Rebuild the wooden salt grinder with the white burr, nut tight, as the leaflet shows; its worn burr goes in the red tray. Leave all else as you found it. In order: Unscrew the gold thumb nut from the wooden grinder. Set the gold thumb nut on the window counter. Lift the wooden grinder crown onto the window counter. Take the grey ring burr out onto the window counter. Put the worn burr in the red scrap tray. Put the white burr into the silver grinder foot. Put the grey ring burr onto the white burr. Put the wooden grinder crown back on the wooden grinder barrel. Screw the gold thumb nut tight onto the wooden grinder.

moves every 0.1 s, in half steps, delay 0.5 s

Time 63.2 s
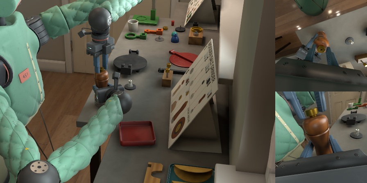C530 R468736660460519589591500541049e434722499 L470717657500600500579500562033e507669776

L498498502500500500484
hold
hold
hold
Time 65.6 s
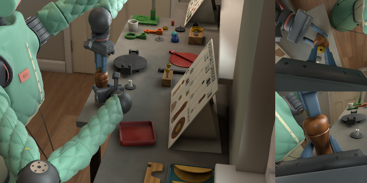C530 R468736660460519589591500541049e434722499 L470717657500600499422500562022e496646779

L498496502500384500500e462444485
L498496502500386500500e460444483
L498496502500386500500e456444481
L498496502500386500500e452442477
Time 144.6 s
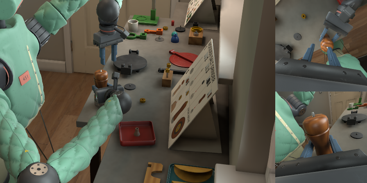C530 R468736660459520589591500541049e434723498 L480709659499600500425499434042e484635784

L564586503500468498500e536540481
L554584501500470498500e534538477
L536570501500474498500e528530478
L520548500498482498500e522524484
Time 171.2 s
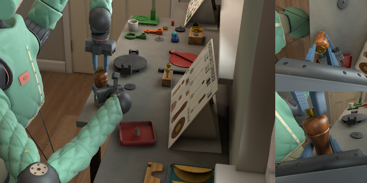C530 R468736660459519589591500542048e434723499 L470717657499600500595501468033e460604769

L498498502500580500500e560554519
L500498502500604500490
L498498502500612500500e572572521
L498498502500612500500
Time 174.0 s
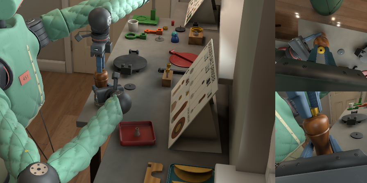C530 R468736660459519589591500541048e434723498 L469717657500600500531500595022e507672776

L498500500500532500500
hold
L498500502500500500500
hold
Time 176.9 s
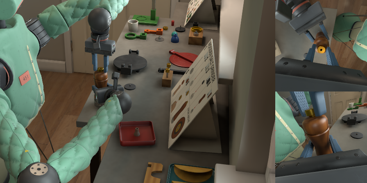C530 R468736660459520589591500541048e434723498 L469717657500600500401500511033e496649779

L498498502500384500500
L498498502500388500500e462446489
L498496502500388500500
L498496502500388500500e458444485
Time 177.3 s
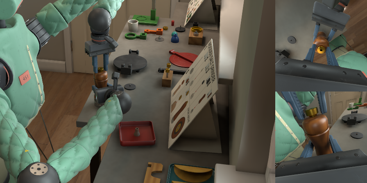C530 R468736660459519589591500542048e434723498 L469717657500600500425500434033e489637778

L498496504500386500500
L498496504500388500500e448440477
L498498502500388498500
L498498502500392498500e444440467
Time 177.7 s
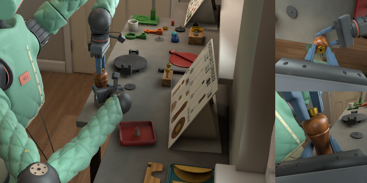C530 R468736660459519589591500541048e434723498 L470717657500600500498500400033e480625776

L500496502500422500500
L500496502498468500500
hold
L498498504500500500479
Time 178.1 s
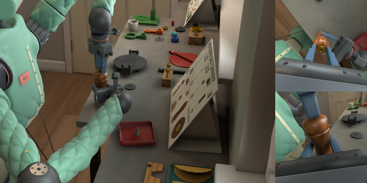C530 R468736660459519589591500542048e434723498 L469717657499600500571501430033e468611772

hold
hold
hold
L500498502500504500500
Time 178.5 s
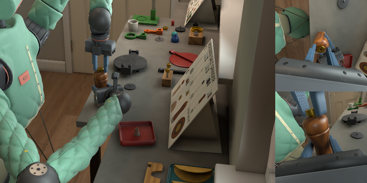C530 R468736659459519589591500541048e434723498 L469717656500600500595500468033e462606770

L498498502500536500500
L498498502500578500500e556552519
L500498502498606500500
L500498502498612500500e570572523
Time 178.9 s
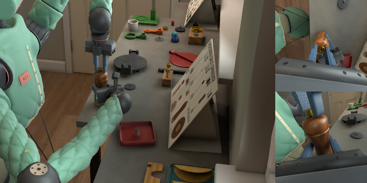C530 R468736660459519589591500541048e434723498 L469717657500600500595500468023e462605770

L498498502500612500500
L496498500500612500500e562568511
L498498500500610500500
L498498502500614500500e554568511
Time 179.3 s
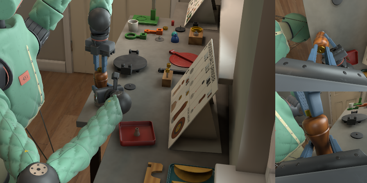C530 R468736660459519589591500541048e434723498 L469717657500600500583500444023e467610772

L498498502500614500500
L498498502500610500500e546564507
L498498502500610500500e542562505
L498498502500612500500
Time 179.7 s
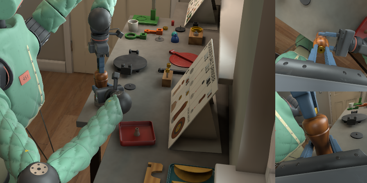C530 R468736660459519589591500541048e434723498 L469717657500600500517500401023e479624776

L498498502500612500500e540562503
L498498502500612502500
L498498502500612502500e534560501
L498500502500610500500
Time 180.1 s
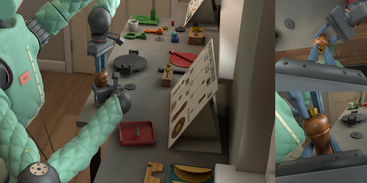C530 R468736660459520589591500541048e434723498 L469717657500600500440500420022e488636778

L498500502500612500500e530556496
L498500502500612500500
L498500502498612500500e528560498
L498498502498610500500
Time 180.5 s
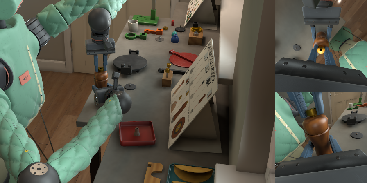C530 R468736660459520589591500541048e434723498 L469717657500600500401500490022e496648779

L498498502500612500500e526558492
L498498500500610500500
L498498500500614500500e524558492
L500498502498612500500e518554494
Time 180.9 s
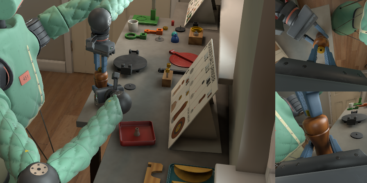C530 R468736660459519589591500541048e434723498 L469717657500600500424500565022e501658778

L500498502498574500500
L498498502498530500500
hold
hold
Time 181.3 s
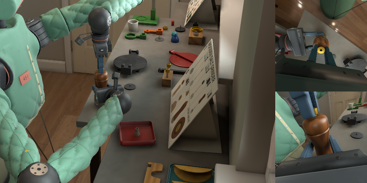C530 R468736660459519589591500541048e434723498 L469717657500600500493500600022e506669776

L500498500500516500500
L500498500500530500500
L500498500498528500500
L498500500498520500500
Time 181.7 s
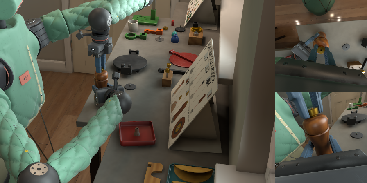C530 R468736660459519589591501541048e434723498 L469717657500600500546500589022e509675775

hold
hold
hold
L500500500498516500500
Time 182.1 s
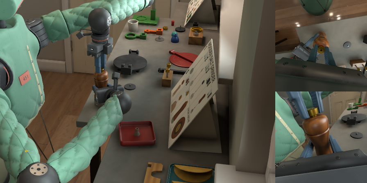C530 R468736659460519589591500541048e434723498 L469717657500600500555500583022e509677774

L498498500498534500500e506522502
L498498500498558500500
L498498500500578500500e512538492
L498498500500588500500
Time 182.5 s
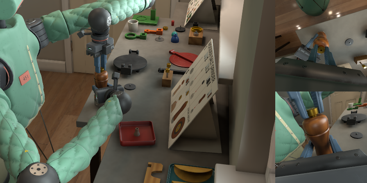C530 R468736659460519589591500541048e434723498 L469717657500600500562500578022e510678774

L498498500498582500500
L498498502498554500500e508534500
hold
hold
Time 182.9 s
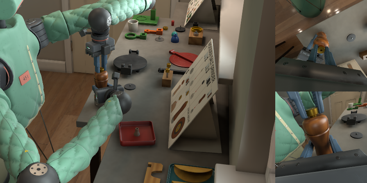C530 R468736659460519589591500541048e434723498 L469717657500600500578500562022e511681773

hold
hold
R498496502500498500537 L498500500500502500520
hold
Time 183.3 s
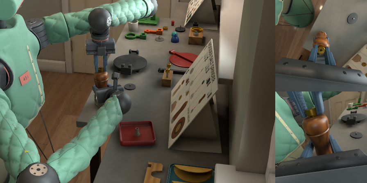C530 R468736659460520590591500541047e434723498 L470717657500600500599500515022e513687771

hold
hold
hold
R500496500 L498494504500500500518
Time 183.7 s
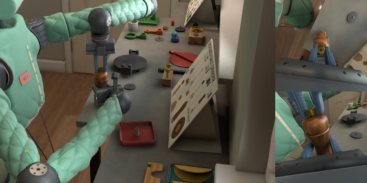C530 R468736659460520590591500541047e434723498 L469717657500600500599500513022e513687771

R508490482 L498478504
R519480460 L498458502
R527472438 L498436500
R533466426e460488475 L498424502e492462498
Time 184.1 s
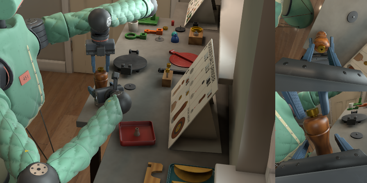C530 R468736659459520589591500541084e434723498 L469717656500600500599500513042e513687771

R535464425e462484477 L498420502e492462500
R533466429e468488482 L498424502e492464498
R525474444e476496488 L498442504
R517482462e486500494 L498462504
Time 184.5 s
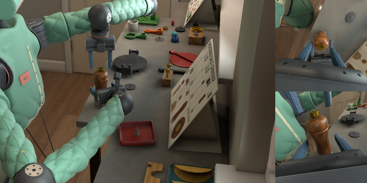C530 R472733652459520589591500541084e429722495 L469710656500600500599500513060e512683770

R508490482e496502498 L500480502
Re504500502
L498498502
hold
